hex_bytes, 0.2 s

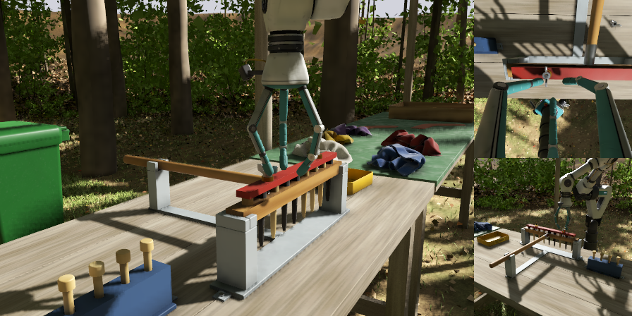R 84 180 741, 0 100 0, 89 0 45, 48, tips 0 -30 199, 26 15 200, -27 15 200. Base. Camera 369, 0 21 98, 100 1 0

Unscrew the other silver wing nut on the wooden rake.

85189E80780480281DB97800800800800800800800800800800800800
